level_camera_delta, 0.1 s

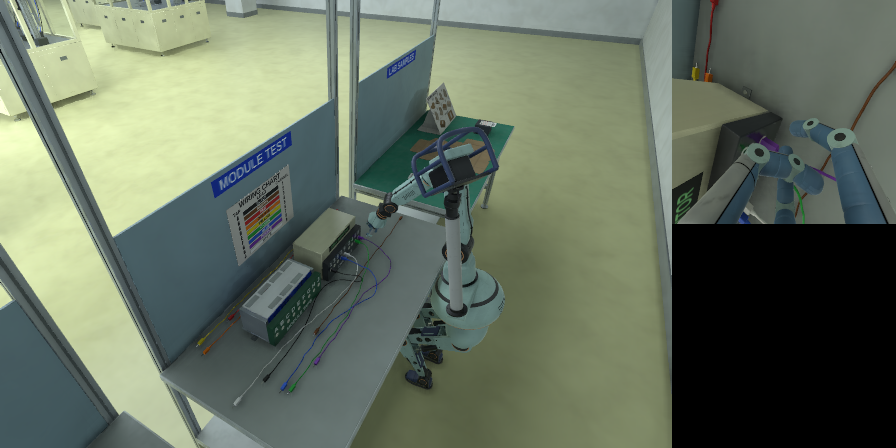R 148 1265 1587, -36 88 30, 67 47 -57, 29, tips 0 29 101, 17 6 146, -17 12 145. Base. Camera 1350, -1 61 79, 100 1 0

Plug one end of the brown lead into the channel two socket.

R521502523502519501497t500500501i498502501m502496502 B500500500
